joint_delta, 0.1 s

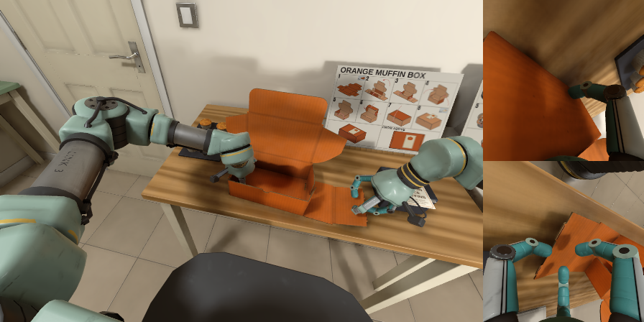R joints 81 54 -87 100 -105 82 115, 497 -232 32, 4 37 -93, 10 92 38, 39, tips 0 -28 131, 24 14 133, -24 14 133. L joints 89 31 -106 109 -153 88 139, 564 133 16, 50 6 -87, 17 97 16, 5, tips 0 16 132, 4 -6 132, -7 -5 132. Torso joints 285. Base. Head 14 44. Camera 98 16 525, 70 18 -69, 24 -97 0

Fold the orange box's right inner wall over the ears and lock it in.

R496494504496508494498484t500509497i500500500m500500500 L478485474497431512548502t500485489i481514479m521513480 B500500500
